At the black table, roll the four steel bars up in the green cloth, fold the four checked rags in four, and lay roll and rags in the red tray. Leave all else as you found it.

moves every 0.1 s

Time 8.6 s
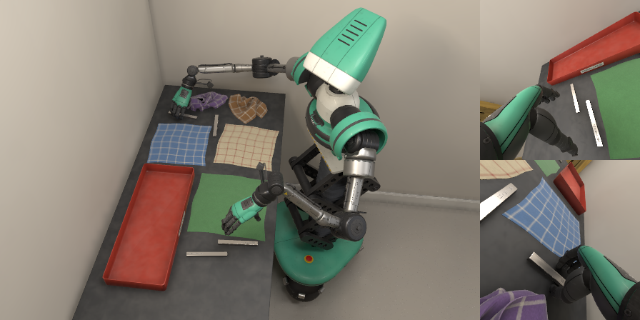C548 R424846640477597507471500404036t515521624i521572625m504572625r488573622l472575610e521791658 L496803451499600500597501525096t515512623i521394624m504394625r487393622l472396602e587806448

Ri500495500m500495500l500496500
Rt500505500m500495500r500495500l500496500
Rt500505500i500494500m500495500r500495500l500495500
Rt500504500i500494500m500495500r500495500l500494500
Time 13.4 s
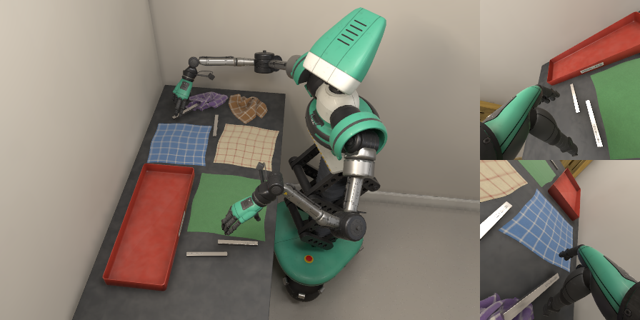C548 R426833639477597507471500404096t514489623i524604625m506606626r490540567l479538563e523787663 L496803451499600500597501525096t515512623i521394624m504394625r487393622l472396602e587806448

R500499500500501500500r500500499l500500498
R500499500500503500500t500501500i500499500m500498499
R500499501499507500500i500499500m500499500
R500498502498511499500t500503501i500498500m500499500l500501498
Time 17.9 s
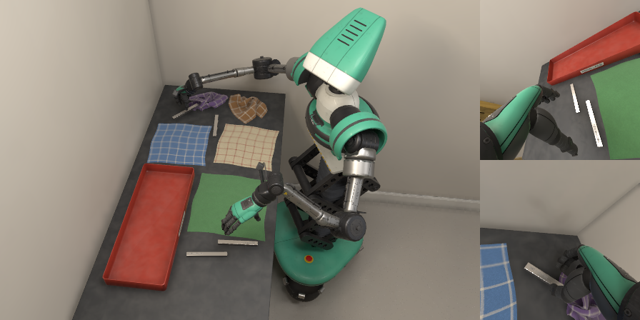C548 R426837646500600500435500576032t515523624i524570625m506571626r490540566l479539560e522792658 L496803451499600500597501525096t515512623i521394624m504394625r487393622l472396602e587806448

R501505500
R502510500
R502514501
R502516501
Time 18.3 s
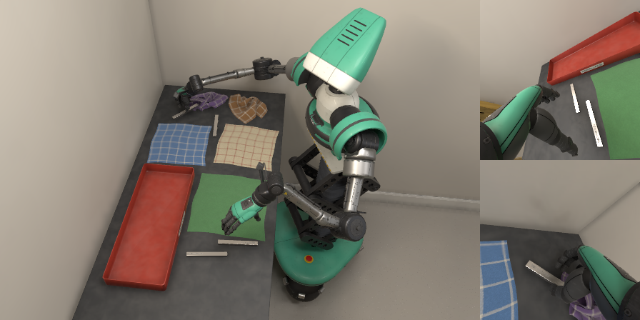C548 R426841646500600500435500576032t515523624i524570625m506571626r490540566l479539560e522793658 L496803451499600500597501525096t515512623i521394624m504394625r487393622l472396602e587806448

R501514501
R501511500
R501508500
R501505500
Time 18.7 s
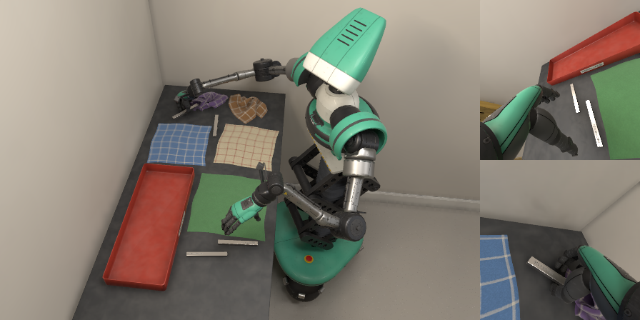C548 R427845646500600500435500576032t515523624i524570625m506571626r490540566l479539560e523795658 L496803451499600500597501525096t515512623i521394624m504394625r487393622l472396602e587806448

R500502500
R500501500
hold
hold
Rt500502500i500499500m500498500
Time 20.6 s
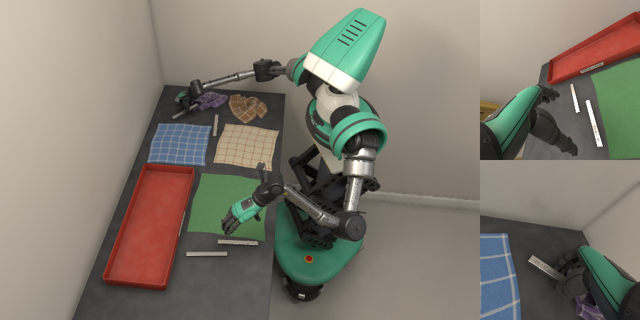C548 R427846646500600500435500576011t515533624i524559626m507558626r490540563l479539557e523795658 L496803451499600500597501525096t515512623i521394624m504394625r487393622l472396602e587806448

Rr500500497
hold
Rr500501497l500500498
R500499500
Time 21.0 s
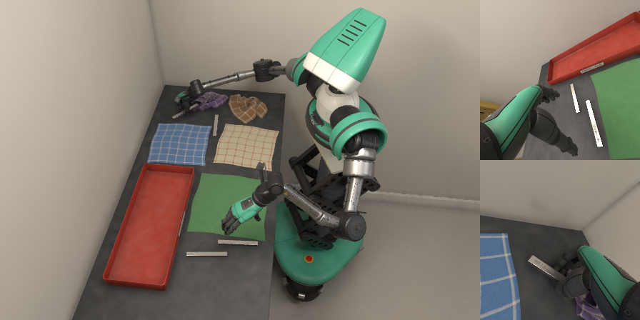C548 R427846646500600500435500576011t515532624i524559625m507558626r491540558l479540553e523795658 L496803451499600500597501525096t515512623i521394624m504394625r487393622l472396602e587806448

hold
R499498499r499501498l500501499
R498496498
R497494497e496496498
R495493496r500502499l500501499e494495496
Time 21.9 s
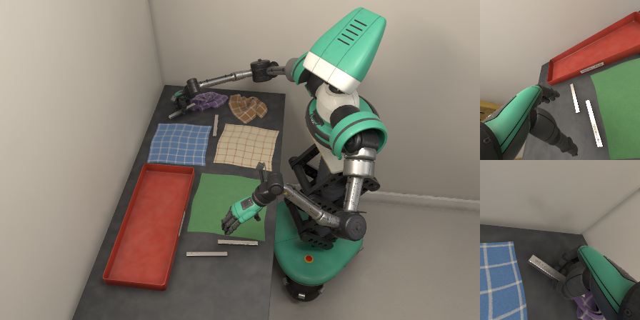C548 R423842643500600500435500576011t515532624i524559625m507558626r490543556l478542551e520794655 L496803451499600500597501525096t515512623i521394624m504394625r487393622l472396602e587806448

R495485493
R497481494
R500480495
R501481496
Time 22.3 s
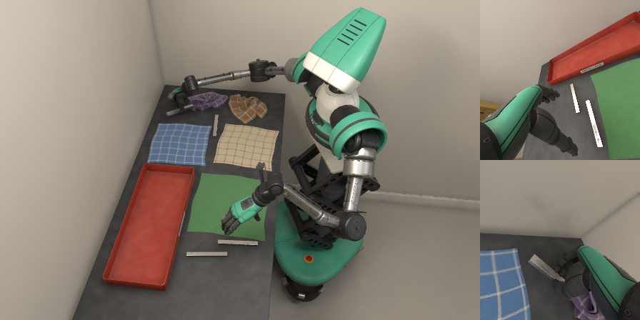C548 R421836641500600500435500576011t515532624i524559625m507558626r490543556l478542551e518792653 L496803451499600500597501525096t515512623i521394624m504394625r487393622l472396602e587806448

R501483498
R501487498
R501492499
R501496499
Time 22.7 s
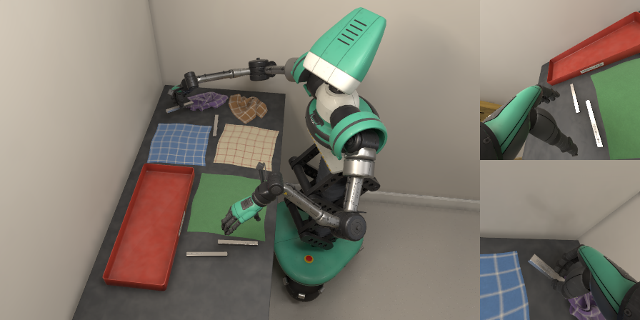C548 R422831640500600500435500576011t515532624i524559625m507558626r490543556l478542551e517791653 L496803451499600500597501525096t515512623i521394624m504394625r487393622l472396602e587806448

hold
hold
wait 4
Rt502515495i499494498m499492496
hold
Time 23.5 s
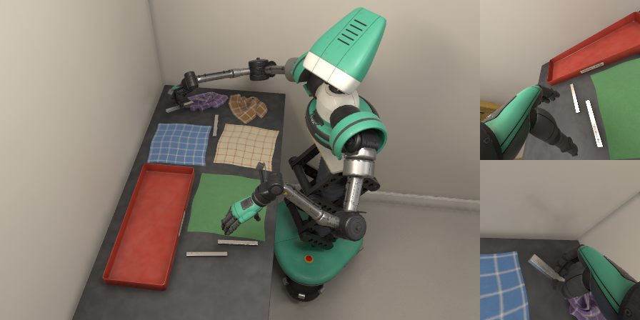C548 R422831640500600500435500576011t516532624i524559625m507558626r490543556l478542551e517791653 L496803451499600500597501525096t515512623i521394624m504394625r487393622l472396602e587806448

hold
hold
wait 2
R502500500500502500500
R503501500500505500500
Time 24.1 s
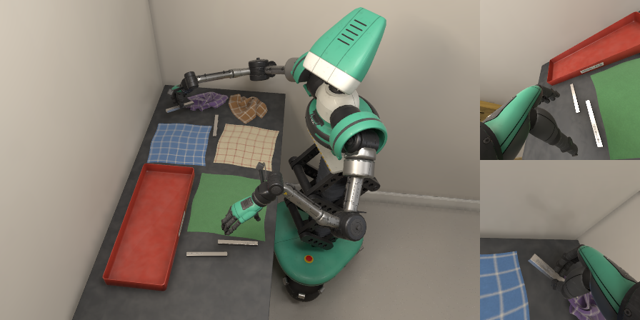C548 R422831640500600500436500577011t516532624i524559625m507558626r490543556l478542551e517791653 L496803451499600500597501525096t515512623i521394624m504394625r487393622l472396602e587806448

R506503499500510500500
R508504498500513500500
R511506497500516500500
R512508497500519500500
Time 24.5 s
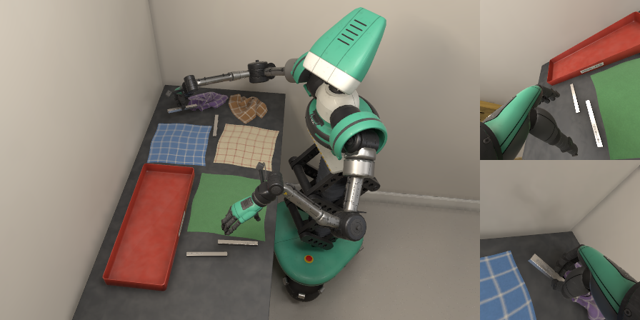C548 R425833639499600500452500588011t516532624i524559625m507558626r490543556l478542551e516793651 L496803451499600500597501525096t515512623i521394624m504394625r487393622l472396602e587806448

R513509497500520499500
R513508497500519499500
R511508498500518500500
R510508498500516500500
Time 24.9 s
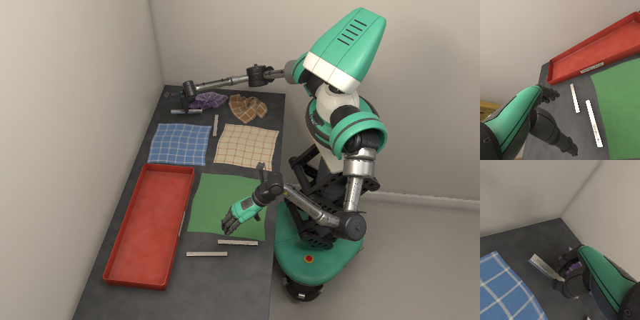C548 R430837638500600500477500597011t516532624i524559625m507558626r490543556l478542551e515795647 L496803451499600500597501525096t515512623i521394624m504394625r487393622l472396602e587806448

R508509498500512500500
R505509498500507500500e498501496
R502510500500504500500e499501498
R501509500e499501499
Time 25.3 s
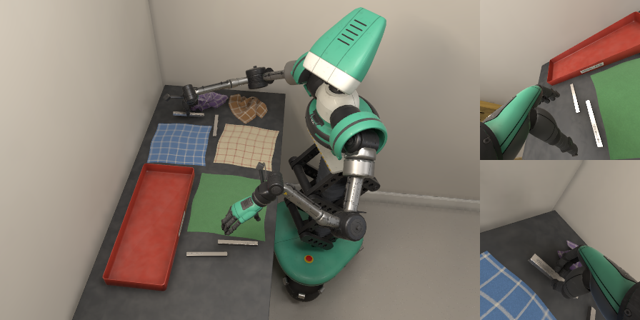C548 R432841637500600500486500599011t516532624i524559625m507558626r490543556l478542551e515796645 L496803451499600500597501525096t515512623i521394624m504394625r487393622l472396602e587806448

R501509500500500499500
R500507500
R500505500
R500503500
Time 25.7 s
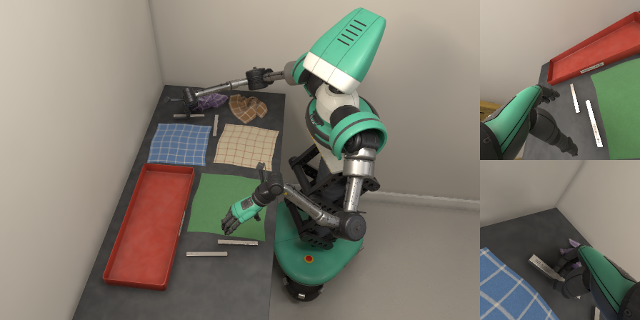C548 R432845637501600500486500599011t516532624i524559625m507558625r490543556l478542551e515797644 L496803451499600500597501525096t515512623i521394624m504394625r487393622l472396602e587806448

R500501500
hold
hold
R501500500
hold
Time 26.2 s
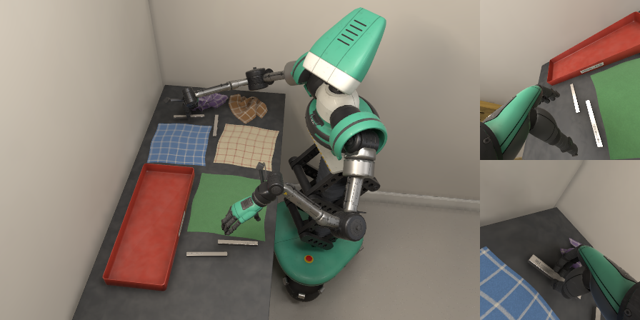C548 R432845637501600500486500599011t516532624i524559625m507558625r490543556l478542551e515797644 L496803451499600500597501525096t515512623i521394624m504394625r487393622l472396602e587806448

R501501500t500515496
R501501500500500501500
hold
R501500500
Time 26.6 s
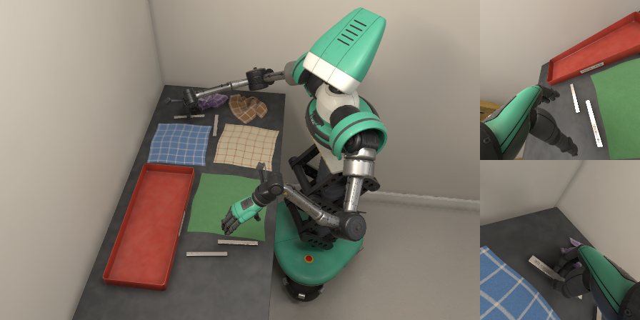C548 R432846637500600500486500599011t516532625i524559625m507558625r490543556l478542551e515798644 L496803451499600500597501525096t515512623i521394624m504394625r487393622l472396602e587806448

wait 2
R500501500t500508498i499497499m500496499
Rt500499500i500499500m500499500
Ri500501500m500501500
Rt500499500i500502500m500502500
Rt500498500i500503500m500502500
Rt500498500i500503500m500503500
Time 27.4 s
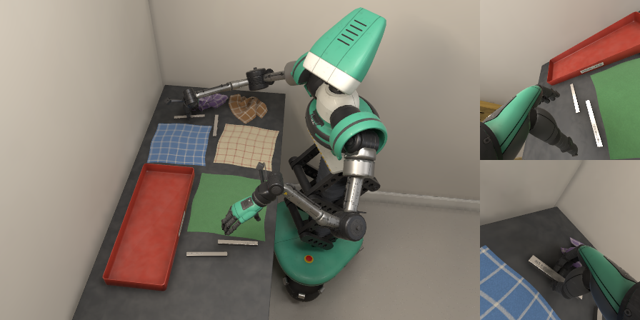C548 R432846637500600500486500599016t516530625i524561625m507560626r490543556l478542551e515798644 L496803451499600500597501525096t515512623i521394624m504394625r487393622l472396602e587806448

Rt500496500i500504500m500506500r500498504l501498502
Rt500498500r500499504l501497503
Ri500503500r500498507l500499504
Rl500499503
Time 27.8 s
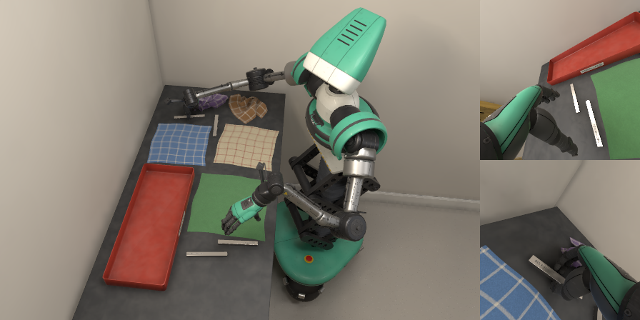C548 R432846637500600500486500599024t516527625i524566625m507566626r490541561l479539554e515798644 L496803451499600500597501525096t515512623i521394624m504394625r487393622l472396602e587806448

Rr500500503
Rr500500502l500500502
Rt499500499r500500502l500500502
hold
Rr500500501l501500502
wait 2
Rl500500501
R501500500
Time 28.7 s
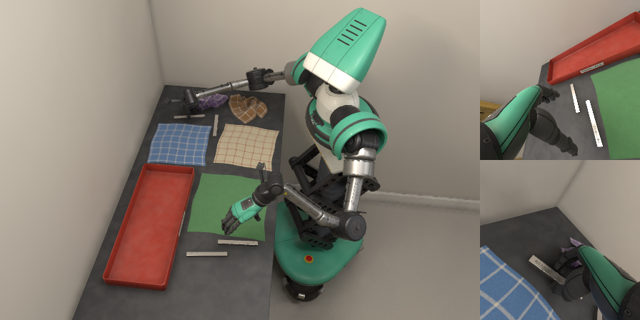C548 R432846637500600500486500599025t515527624i524567625m507566626r490541566l479539559e515798644 L496803451499600500597501525096t515512623i521394624m504394625r487393622l472396602e587806448

R501501500
R501502499
hold
R501501499
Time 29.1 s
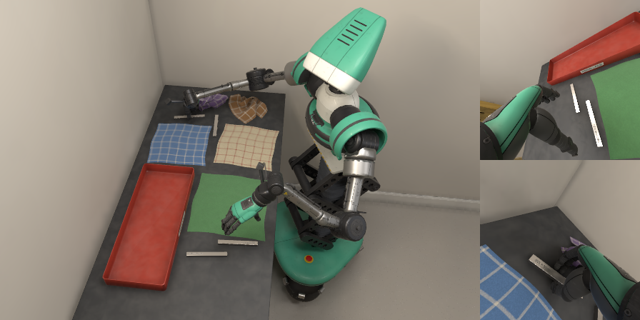C548 R432846637500600500486500599025t515527624i524567625m507566625r490541566l479539560e515798644 L496803451499600500597501525096t515512623i521394624m504394625r487393622l472396602e587806448

Rm499500500
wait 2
Rm500501500
Rt500500501
R501500501500501500500
hold
R501500501500501500500
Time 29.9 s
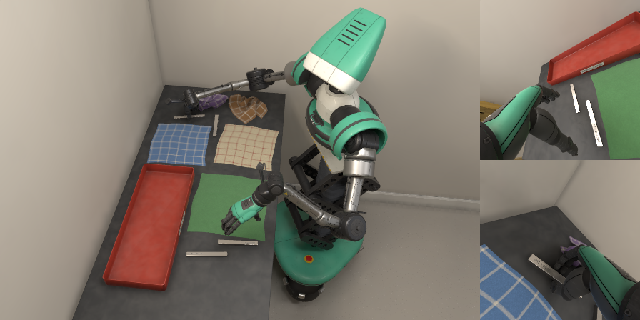C548 R433846637500600500487500599025t515527625i524567625m506567625r490541566l479539560e515798644 L496803451499600500597501525096t515512623i521394624m504394625r487393622l472396602e587806448

R501501500500501500500t500501500
hold
hold
Rt499500499
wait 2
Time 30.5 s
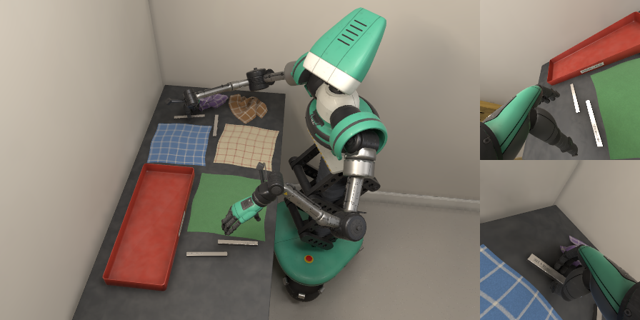C548 R433846637500600500488500599025t516527624i524567625m506567625r490541566l479539560e515798644 L496803451499600500597501525096t515512623i521394624m504394625r487393622l472396602e587806448

Rt499504500i500495500m500495500
hold
R500500500t500504500i500495500m500495500
Rt500504500i500495500m500495500
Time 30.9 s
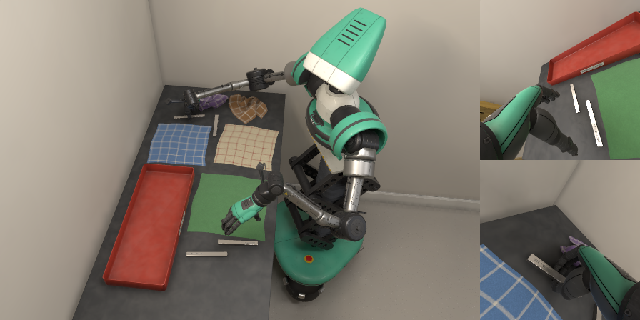C548 R433846637500600500488500599016t515530624i524562626m506561625r490541566l479539560e515798644 L496803451499600500597501525096t515512623i521394624m504394625r487393622l472396602e587806448

Rt500505500i500495500m500495500
Ri499500500m500495500
Rt500506498i499497499m500498499
Rt501517494i498491497m500493496r500500498l500501498
Rt503526489i498486495m499489494r500500497l501500497
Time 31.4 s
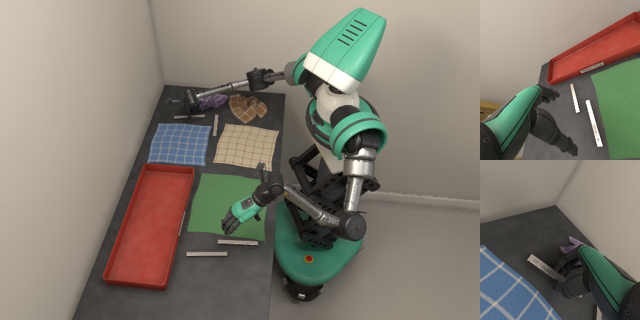C548 R433846637500600500488500599012t515532624i524559626m506559625r490541565l479539559e515798644 L496803451499600500597501525096t515512623i521394624m504394625r487393622l472396602e587806448

Rt503527489m499488494l501500497
Rt503527489i498485495m499487494r500500497l501501498
Ri497485494r500500497l500500498
Rl500500498
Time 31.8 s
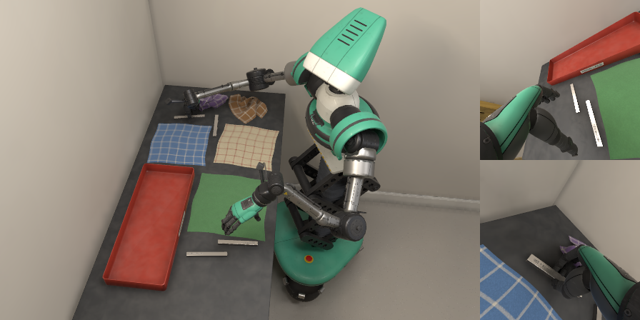C548 R433846637500600500488500599010t515533624i524559625m506558625r490540561l479540555e515798644 L496803451499600500597501525096t515512623i521394624m504394625r487393622l472396602e587806448

Rr500500497l500500498
hold
Rr500501497l500501498
R500499500
R500498500
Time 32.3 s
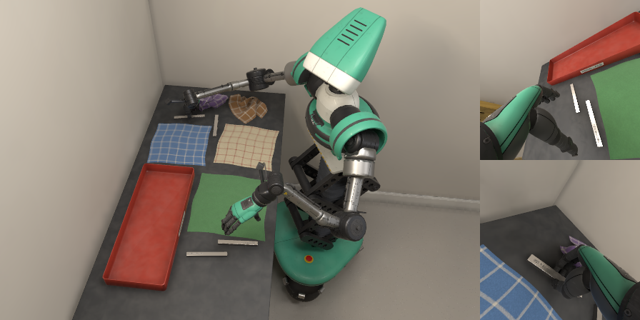C548 R433846637500600500488500599010t515533624i523559625m506558625r490541557l479541552e515798644 L496803451499600500597501525096t515512623i521394624m504394625r487393622l472396602e587806448

R500496500r499501499l500501499
R501494500
R501492500
R501491500r500501499
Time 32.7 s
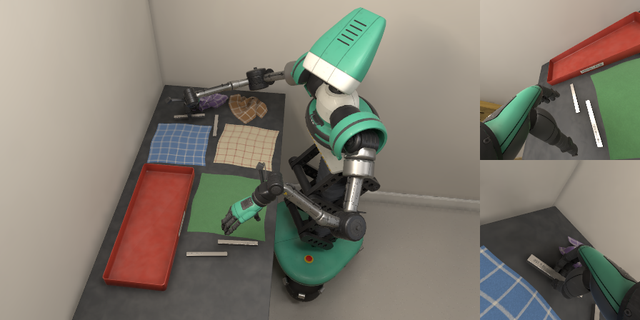C548 R433845637500600500487500599010t515533624i523559625m506558625r490542557l478542552e515798645 L496803451499600500597501525096t515512623i521394624m504394625r487393622l472396602e587806448

R500491501
R500492501
R500494500
hold
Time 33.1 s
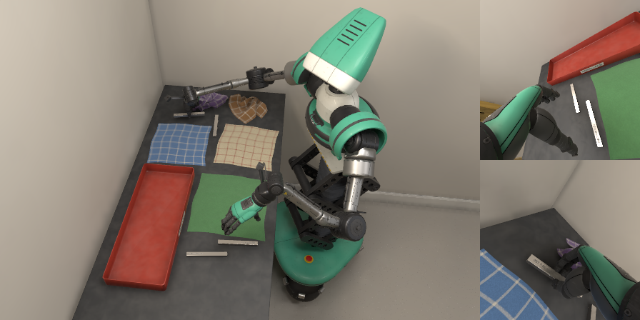C548 R433842637500600500488500599010t515533624i523559625m506558625r490543556l478542551e515797645 L496803451499600500597501525096t515512623i521394624m504394625r487393622l472396602e587806448

hold
hold
R502496499500499500500
R504493497500497500500
R508489494500494500500
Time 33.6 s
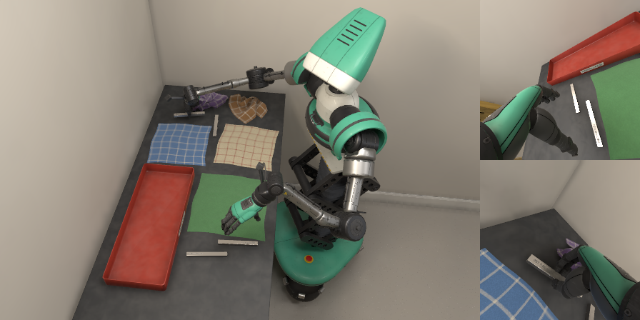C548 R433841637500600500486500599010t515533624i523559625m506558625r490543556l478542551e516797646 L496803451499600500597501525096t515512623i521394624m504394625r487393622l472396602e587806448

R511486492500492500500
R513483488500490500500
R514483485500487499500t502527489i498486495l500500499
R514487480500484499500
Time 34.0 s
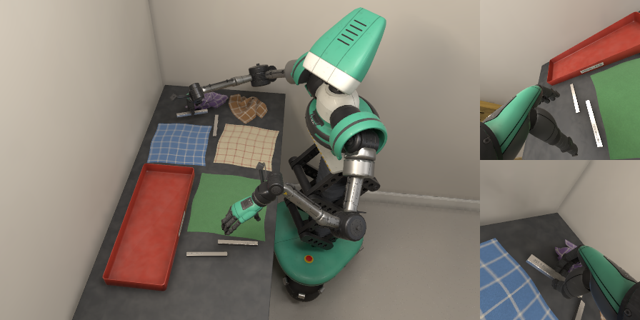C548 R438835632500600500472500596010t515533624i523559625m506558625r490543556l478542551e518797651 L496803451499600500597501525096t515512623i521394624m504394625r487393622l472396602e587806448

R513490477500483500500
R512494474500481500500
R512497472500480500500
R512498471499480499500e504498507
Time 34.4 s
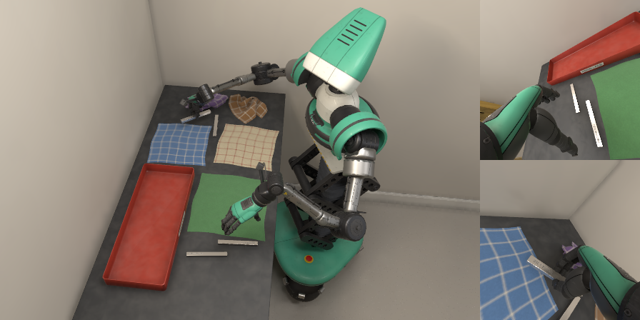C548 R443833622500600501449499586010t514533624i523559626m506558625r490543556l478542551e521797654 L496803451499600500597501525096t515512623i521394624m504394625r487393622l472396602e587806448

R512499470499480499500
R511498470500479500500
R511498471500479500500
R511497471500480500500
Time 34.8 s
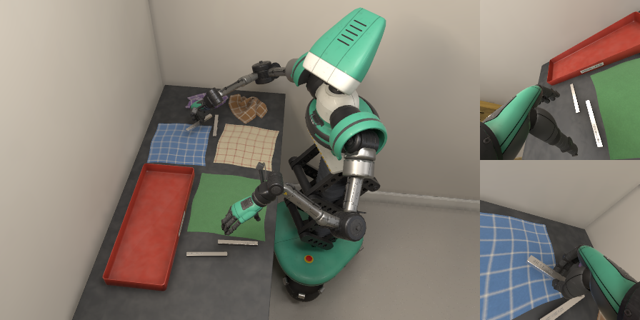C548 R447833610500600501427500568010t514533624i523559626m506558625r490543556l478542551e523797656 L496803451499600500597501525096t515512623i521394624m504394625r487393622l472396602e587806448

R512498471499480500500
R512499470499479500500
R512498471500479500500
R512498471500479500500
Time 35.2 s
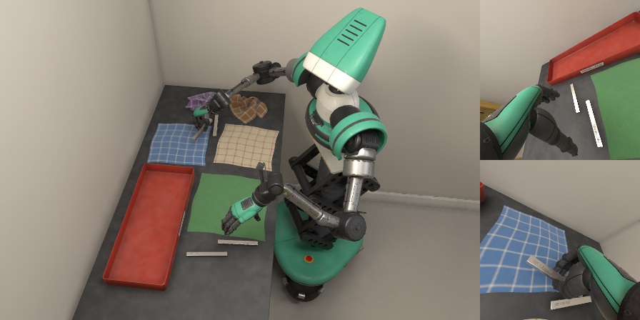C548 R451832600500600500412500548010t514533624i523559626m506558625r490543556l478542551e523797657 L496803451499600500597501525096t515512623i521394624m504394625r487393622l472396602e587806448

R511498471500480500500e499498500
R511498471499480500500
R511497470499480500500
R512498470500479500500
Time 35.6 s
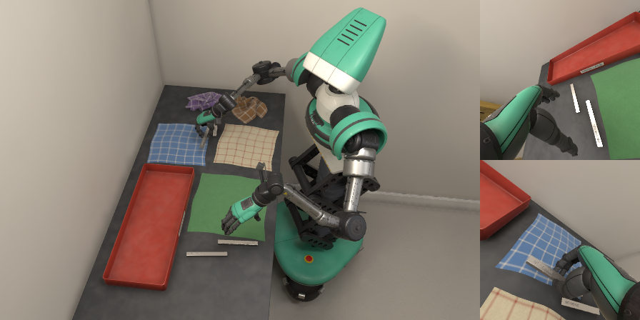C548 R456832587500600500402500518010t514533624i523559626m506558625r490543556l478542551e523797656 L496803451499600500597501525096t515512623i521394624m504394625r487393622l472396602e587806448

R512498471500479500500
R511498471500479500500
R509498470499480500500
R507498469499480500500
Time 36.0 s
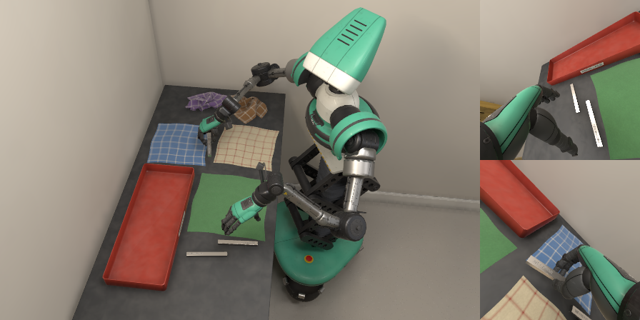C548 R460832575500600501401500489010t514533624i523559626m506558625r490543556l478542551e522798654 L496803451499600500597501525096t515512623i521394624m504394625r487393622l472396602e587806448

R506499470499480500500
R505500469500479500500
R504500469500479500500
R503499469500479501500e491499487
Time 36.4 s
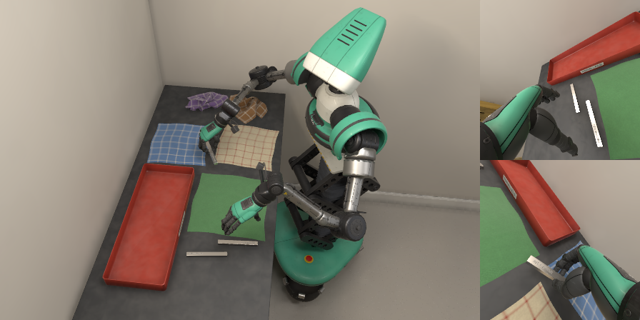C548 R462832563500600501408501461010t514533624i523559626m506558625r490543556l478542551e519799649 L496803451499600500597501525096t515512623i521394624m504394625r487393622l472396602e587806448

R503499469499480500500e491498487
R503499469499480500500
R503500469499479500500
R503500469500479501500
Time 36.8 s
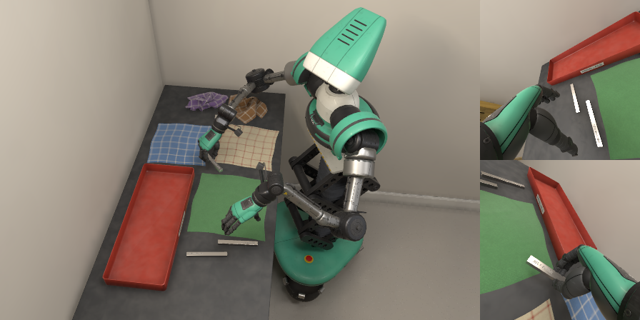C548 R463832550500600500422500437010t514533624i523559626m506558625r490543556l478542551e515799642 L496803451499600500597501525096t515512623i521394624m504394625r487393622l472396602e587806448

R503499469500480500500
R503499468500480500500
R503500469499480500500
R503500469499479501500
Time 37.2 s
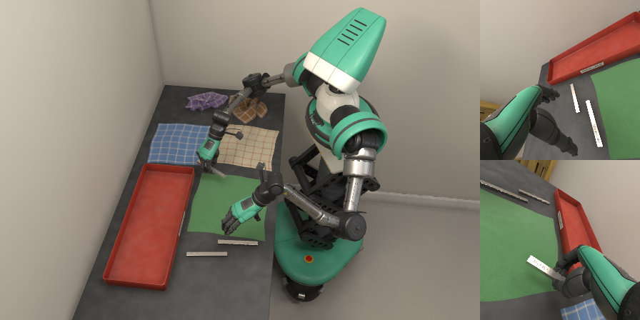C548 R464832539500600501440501420010t514533624i523559626m506558625r490543556l478542551e511799633 L496803451499600500597501525096t515512623i521394624m504394625r487393622l472396602e587806448

R503500469500479500500
R503499469500479500500
R503499469500480500500
R503499469499480501500
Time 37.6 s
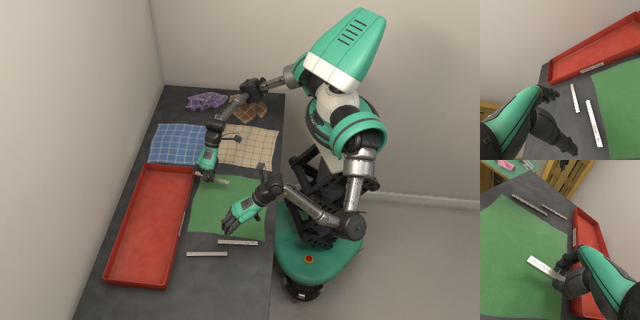C548 R465833525501600501469501405010t514533624i523559626m506558625r490543556l478542551e508798622 L496803451499600500597501525096t515512623i521394624m504394625r487393622l472396602e587806448

R503499469499480501500
R503500472500481500500
R503499475500484500500
R502499482500488500500
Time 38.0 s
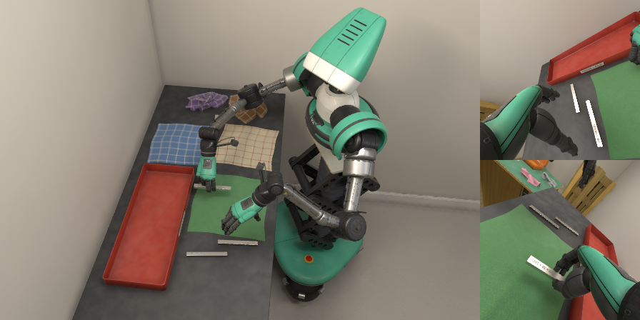C548 R466833513501600500495500400010t514533624i523558626m506558625r490543556l478542551e506795609 L496803451499600500597501525096t515512623i521394624m504394625r487393622l472396602e587806448

R501499488499492501500
hold
hold
hold
